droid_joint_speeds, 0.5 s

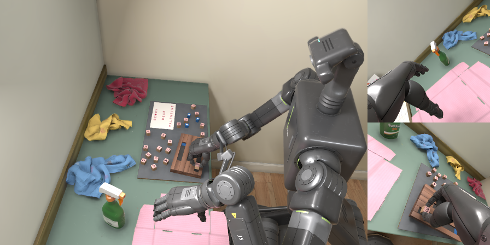R joints 33 6 -55 123 -3 -114 56, 373 10 64, -3 1 -100, 100 -2 -3, 5, tips 15 33 124, 16 60 126, 7 45 62, -10 43 56, -22 42 51. L joints 36 68 6 132 73 -103 38, 376 350 276, 0 0 -100, -100 0 0, 96, tips 15 12 123, 21 -106 124, 4 -106 125, -13 -107 122, -28 -104 102. Torso joints 239. Base. Camera 337 762 1014, 10 -71 -70, -97 -22 8

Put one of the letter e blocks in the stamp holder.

[-0.04, 0.01, 0.00, -0.04, -0.01, 0.06, 0.02, 1.00, 0.000, 0.000, 0.000, 0.000, 0.000, 0.000, 0.000, 0.000, 0.000, 0.000, 0.000, 0.000, 0.000, 0.000, 0.000, 0.00, 0.00, 0.00, 0.00, 0.00, 0.00, 0.00, 0.00, 0.000, 0.000, 0.000, 0.000, 0.000, 0.000, 0.000, 0.000, 0.000, 0.000, 0.000, 0.000, 0.000, 0.000, 0.000, 0.000, 0.000, 0.000, 0.000]
